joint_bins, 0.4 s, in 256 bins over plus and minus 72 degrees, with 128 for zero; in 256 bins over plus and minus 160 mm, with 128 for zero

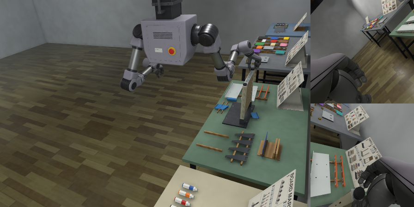R joints 23 10 88 -12 -82 35, 580 -399 344, -1 0 -100, 78 -62 -1, 37, tips 15 21 124, 23 73 125, 5 73 125, -11 40 66, -27 38 60. L joints -32 10 132 1 -49 1, 350 306 295, 26 10 -96, -96 12 -24, 25, tips 15 -27 124, 22 -67 125, 5 -66 125, -11 -40 66, -27 -38 59. Torso joints 642. Base. Camera -1293 -675 1095, 73 47 -49, 49 -87 -10

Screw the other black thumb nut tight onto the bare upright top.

126 149 133 192 136 60 97 128 128 128 128 128 128 128 128 128 128 128 128 128 128 128 128 128 128 128 128 128 66 128 128 128 128 128 128 128 128 128 128 128 128 128 128 128 128 128 128 128
